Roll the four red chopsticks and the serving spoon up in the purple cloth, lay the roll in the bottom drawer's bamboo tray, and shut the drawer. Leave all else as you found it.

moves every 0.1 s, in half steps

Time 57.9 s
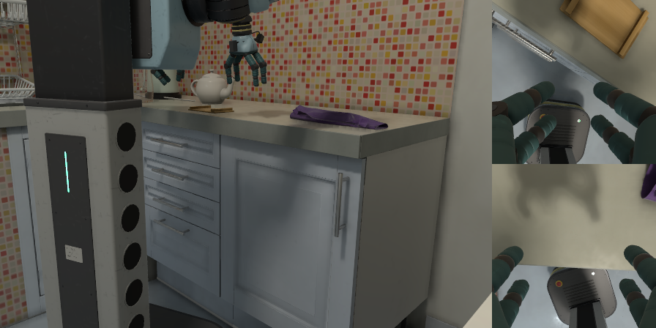C513 R495508578510598517576503435092t519445631i519554631m481554631r481446631e542442514 L433508604527595517595476481035t519525631i519474631m481474631r481525631e344442581

B480565566
B481562563
B482558559
B484553554
B486547548
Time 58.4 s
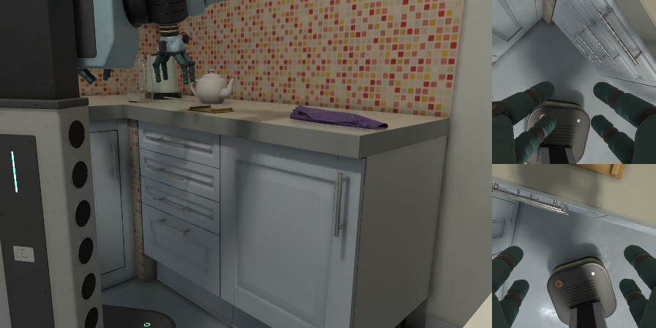C513 R439508593506598519588503453092t519445631i519554631m481554631r481446631e500442541 L373508604523595523597476502035t519525631i519474631m481474631r481525631e292442562

B489540541
B491533533
B494525524
B496516516
hold
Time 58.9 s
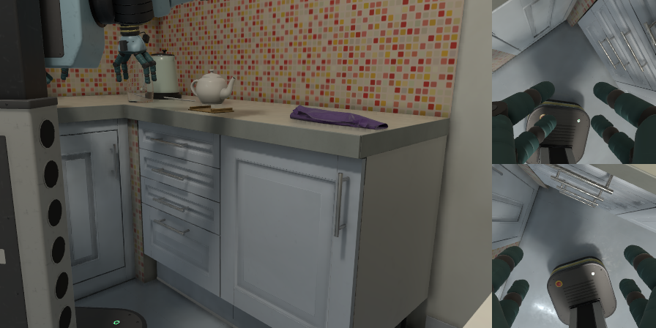C513 R411508595504598519593503463092t519445631i519554631m481554631r481446631e477442551 L343508599520595526596476513035t519525631i519474631m481474631r481525631e268442549

hold
hold
hold
hold
hold
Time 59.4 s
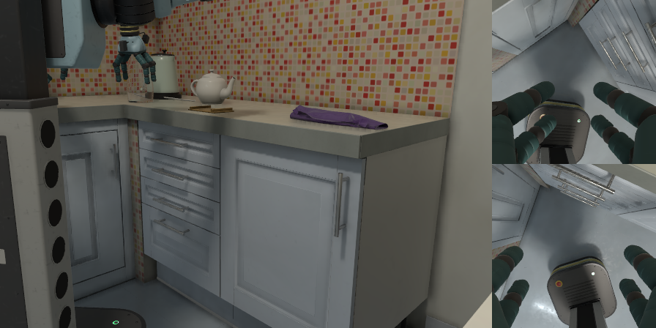C513 R411508595504598519593503464092t519445631i519554631m481554631r481446631e476442551 L344508599520595526596476513035t519525631i519474631m481474631r481525631e267442548

hold
hold
hold
R517500492500506500500 L514506502501496494500
R535500486498514501500 L530514507502492489500
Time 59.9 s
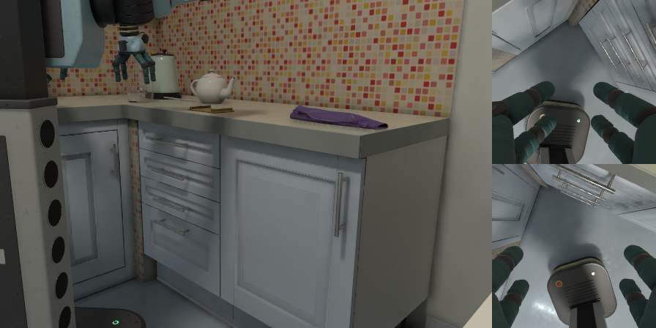C513 R411508595504598519593503463092t519445631i519554631m481554631r481446631e477442551 L344508599520594526596476514035t519525631i519474631m481474631r481525631e267442548

R563500477500524503500 L557526515501484482500
R587500472498530504500 L579534521503480475500
R606500464498538504500 L598542526504474469500
R617500461498542504500 L607546529506472465500
R621500458498546504500 L610548529505470464500e566526560
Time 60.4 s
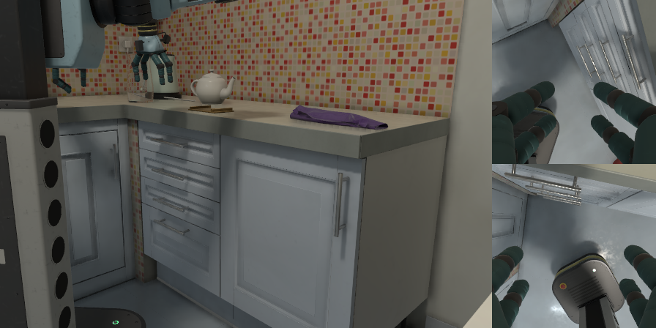C513 R429508589505598517582506443092t519445631i519554631m481554631r481446631e490446538 L361516605532589531587459528035t519525631i519474631m481474631r481525631e276444558

R624500458498546504500 L612550528507470462500e570538559
R626500457498548504500 L611550531505470461500e570550555
R626500457498548504500 L611550531505470461500e569568551
R624502455495548504500 L607548529507470462500e566578543
R624500458495546504500 L597544524506472465500
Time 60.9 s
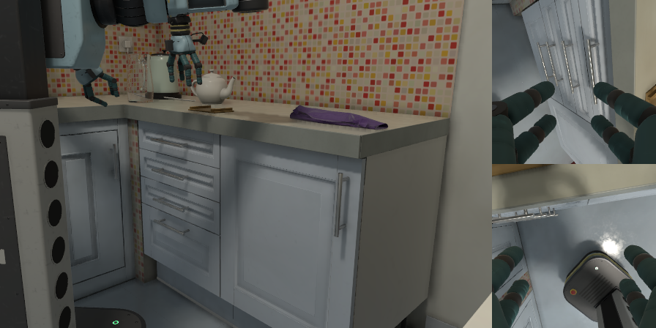C513 R456508580506599514557508418092t519445631i519554631m481554631r481446631e502456514 L385527612546578543565438543035t519525631i519474631m481474631r481525631e291455569

R624500458497546502500 L580534519505478471500
R624500458497546502500 L557526515503484478500
R623500457497548502500 L532514509503490488500
R623500457497548502500 L512506503
R624500458497548502500e493538438 L503500500
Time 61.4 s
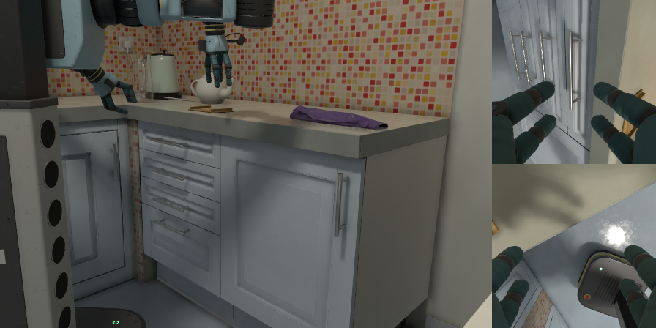C513 R483509571506599510526508404092t519445631i519554631m481554631r481446631e504466494 L397532615551570550551429548035t519525631i519474631m481474631r481525631e298466572

R624500458497546502500e491534449
R624500458497546502500e491530462
R624500458497546502500
R626500457497548502500
R626500457497548502500
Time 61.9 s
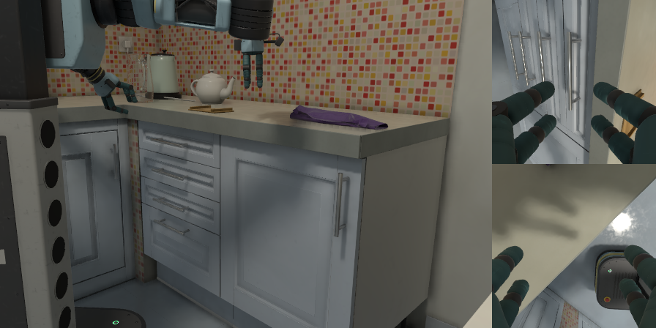C513 R509509562505600506491506401092t519445631i519554631m481554631r481446631e502472485 L397532615551570550550428548035t519525631i519474631m481474631r481525631e298467572

R626498457498548504500
R626498457498546504500e501500504
R626498457497546502500e502496509
R624500458497546502500e506490521
R619502462497548502500e509484531
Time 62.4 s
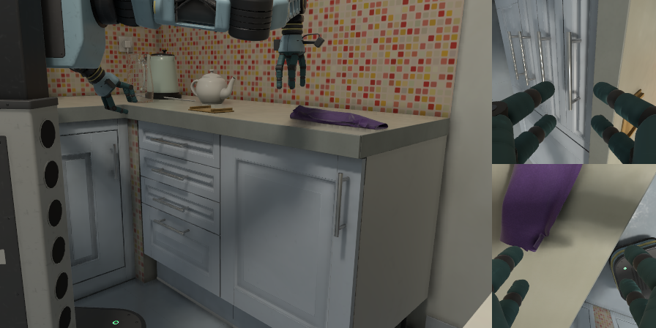C513 R536510553502600502458503409092t519445631i519554631m481554631r481446631e502472485 L397532615551570550550428548035t519525631i519474631m481474631r481525631e298467572

R615504470497546502500
R603514490498544501500
R590524509497538500500
R568528523499532498500
R549524528499524498500
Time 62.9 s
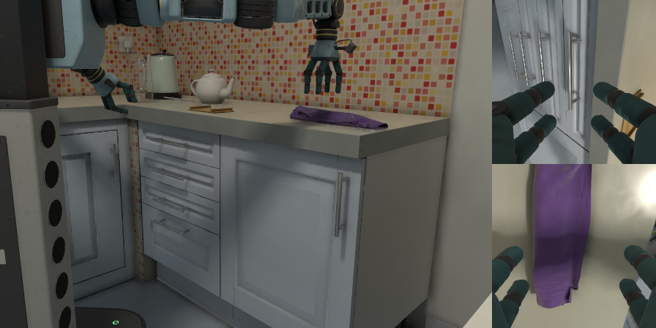C513 R558514552499600500432499426092t519445631i519554631m481554631r481446631e504465497 L397532615551570550550428548035t519525631i519474631m481474631r481525631e298467572

R527514519
R513504510
R504498502500502497500
hold
hold
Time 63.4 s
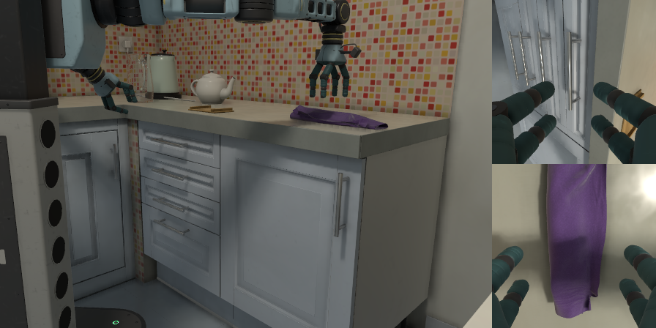C513 R562516554499600500428500431092t519445631i519554631m481554631r481446631e504462503 L397532615551570550550428548035t519525631i519474631m481474631r481525631e298467572

hold
hold
R496496498
R493496498 L497498500
hold
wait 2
